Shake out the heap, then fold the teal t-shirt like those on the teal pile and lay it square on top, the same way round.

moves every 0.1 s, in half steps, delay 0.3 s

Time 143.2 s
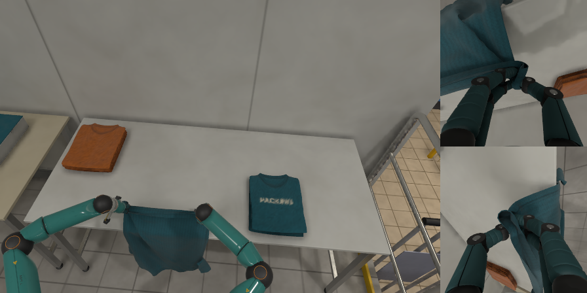C548 R491801414497588546470544415000t500496642i512504643m488506644e540753330 L394801423505588547409484539000t500510644i512498645m488499647e331747352

hold
hold
hold
hold
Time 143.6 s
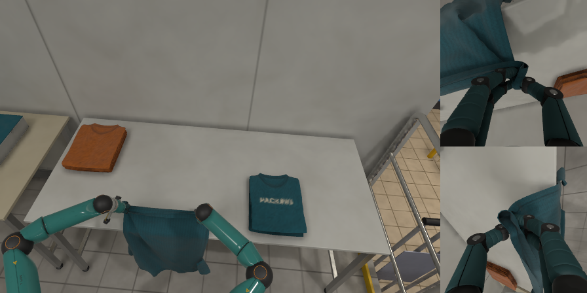C548 R491801414497588546470544415000t500496642i512504643m488506644e540753330 L394801423505588547409484539000t500510644i512498645m488499647e331747352

hold
hold
hold
hold
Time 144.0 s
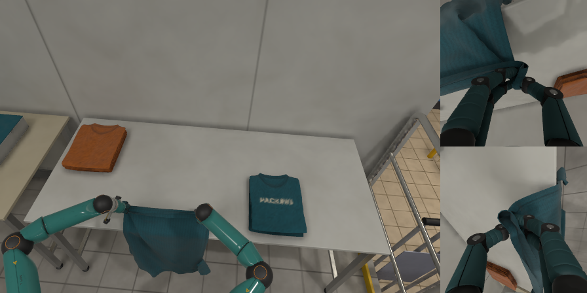C548 R491801414497588546470544415000t500496642i512504643m488506644e540753330 L394801423505588547409484539000t500510644i512498645m488499647e331747352

hold
hold
hold
hold
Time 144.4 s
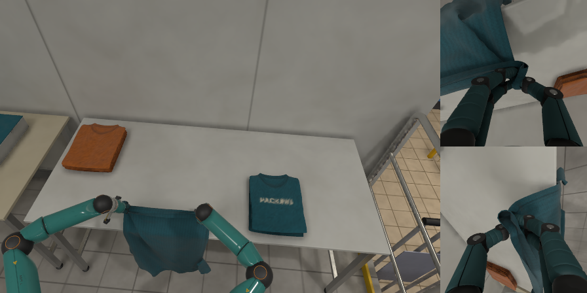C548 R491801414497588546470544415000t500496642i512504643m488506644e540753330 L394801423505588547409484539000t500510644i512498645m488499647e331747352

hold
hold
hold
B504500500
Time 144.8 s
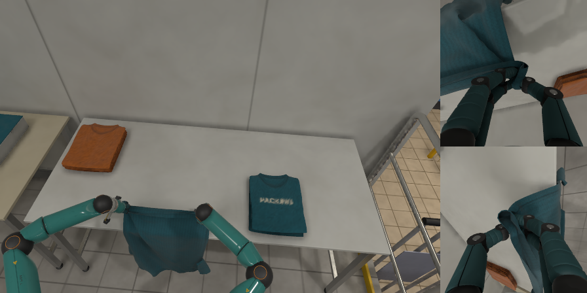C548 R491801414497588546470544415000t500496642i512504643m488506644e540753330 L394801423505588547409484539000t500510644i512498645m488499647e331747352

B512500500
B521500500
B531500500
B540500500
B548500501
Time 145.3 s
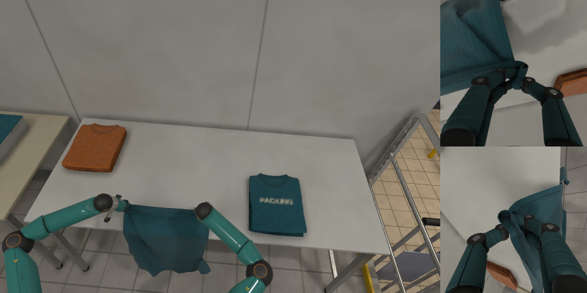C548 R491801417497588547470544415000t500496642i512504643m488506644e540753332 L394801426505588547409484539000t500510644i512498645m488499647e331747354

B554500501
B559500501
B564499500
B566499500
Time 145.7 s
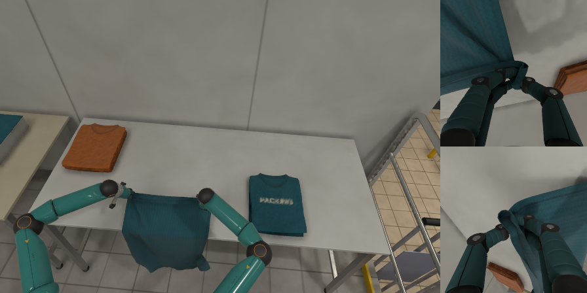C548 R493801439497588547470544415000t500496642i512504643m488506644e542753355 L396801448505588547409484539000t500510644i512498645m488499647e333747377

B567500500
B566500501
B565500501
B563500501
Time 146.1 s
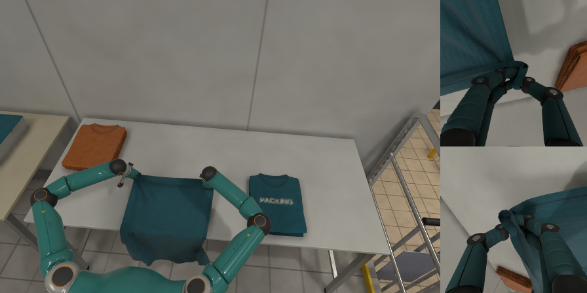C548 R495801465497589546470544415000t500496642i512504643m488506644e545753377 L398801473504588547409484538000t500510644i512498645m488499647e335747398

B559500500
B553499500
B546499500
B539500501
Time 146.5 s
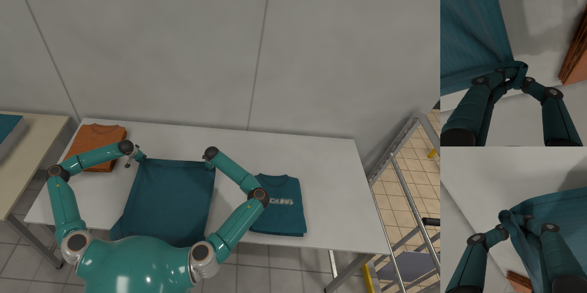C548 R497801493497589546470544415000t500496642i512504643m488506644e547753406 L400801501504588547409484538000t500510644i512498645m488499647e338747427

B530500501
B521500500
B512500500
hold
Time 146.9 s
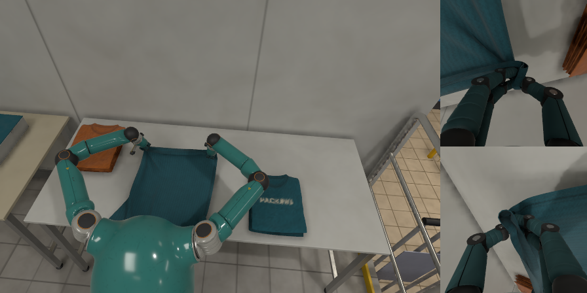C548 R499801514497589546470543415000t500496642i512504643m488506644e549753430 L402801522504588547409484538000t500510644i512498645m488499647e340747451

hold
hold
hold
hold
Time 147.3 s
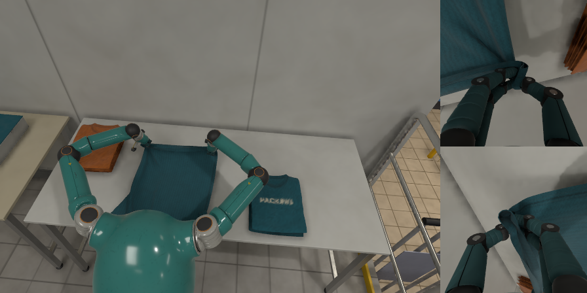C548 R499801517497588546470544415000t500496642i512504643m488506644e549753433 L402801525504588547409484538000t500510644i512498645m488499647e340747454

hold
hold
hold
hold
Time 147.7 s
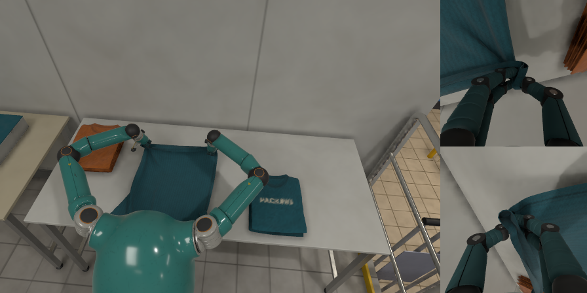C548 R499801517497588546470544415000t500496642i512504643m488506644e549753433 L402801525504588547409484538000t500510644i512498645m488499647e340747454

hold
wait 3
R501504513 L501504513
R503510527 L503508527
R506516539 L505516541
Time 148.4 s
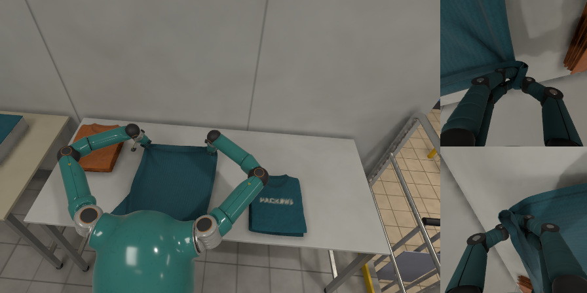C548 R499801517497588546470544415000t500496642i512504643m488506644e549753433 L402801525504588547409484538000t500510644i512498645m488499647e340747454

R506520546501500498500 L505520548
R504522550 L504524550
R504524550 L504526550
R505526548 L503526547
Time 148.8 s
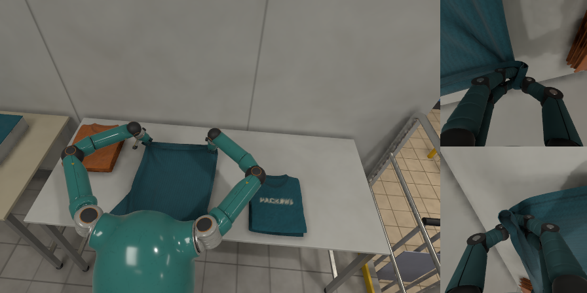C548 R500804525497589546471544415000t500496642i512504643m488506644e545756437 L403804533504588547409484538000t500510644i512498645m488499647e345750457

R506528546 L504528545
R504528545 L504530545
R504530542 L503532544
R502534541 L504536542
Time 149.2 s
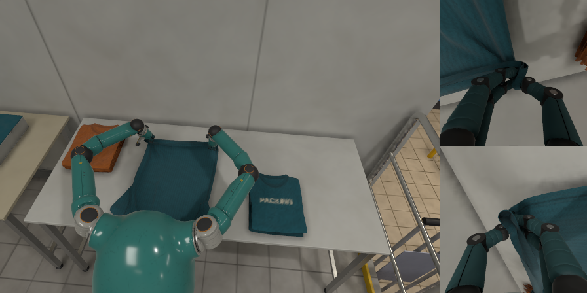C548 R501810535497589546471543415000t500496642i512504643m488506644e538760443 L404810544504588547409484538000t500510644i512498645m488499647e353755460

R503536540 L503538540
R503532534 L504532532
R502524524 L501524523
R502510511 L500514510
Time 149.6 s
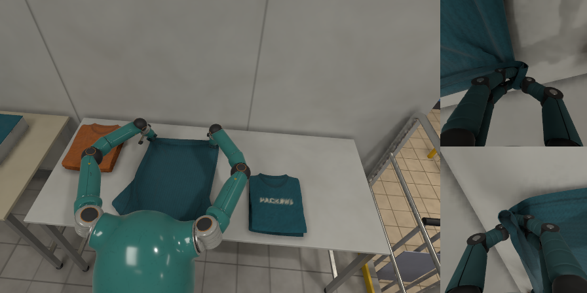C548 R502818544497589546470543415000t500496642i512504643m488506644e529765447 L405818553504588547409484538000t500510644i512498645m488499647e362761463

R500502503
R500500500501502498500
hold
hold
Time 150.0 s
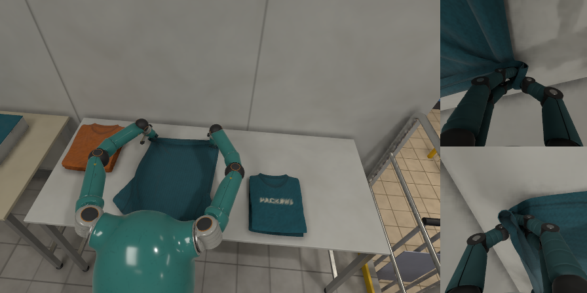C548 R502821548497589546470544415000t500496642i512504643m488506644e525767449 L405821556504588547409484538000t500510644i512498645m488499647e366764464

R500500500500498500500 L499500502498494499500
L499500502499488494500
R502502501498498499500 L502502501497482490500
R502502501497496498500 L497504500495478489500
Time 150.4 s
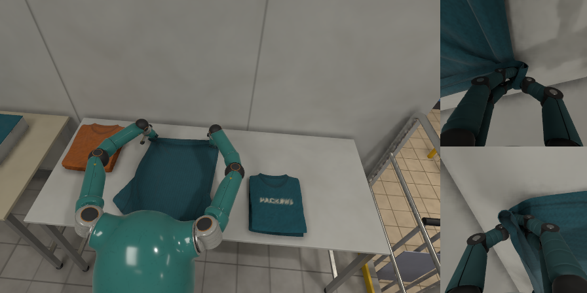C548 R502821548498588547470544415000t500496642i512504643m488506644e525767449 L405821556504588547409484538000t500510644i512498645m488499647e365764464

R499502502495496496500 L499504502497476488500
R499502502497496498500 L496502502498476489500
R499502502497496498500 L496502502498476489500
R502504501497496498500 L499502502497476488500
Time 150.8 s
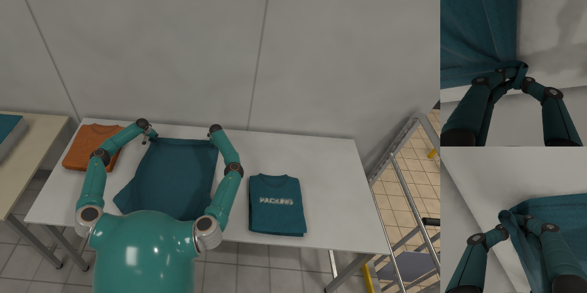C548 R502822548498589545473542414000t500496642i512504643m488506644e523767450 L405822556504589546403493522000t500510644i512498645m488499647e367764464

R499504502498496496500 L499504502497476488500
R500502500498498496500 L497504500498476489500
R500502500497496498500 L497502500498476489500
R502502501497496498500 L499502502497474488500
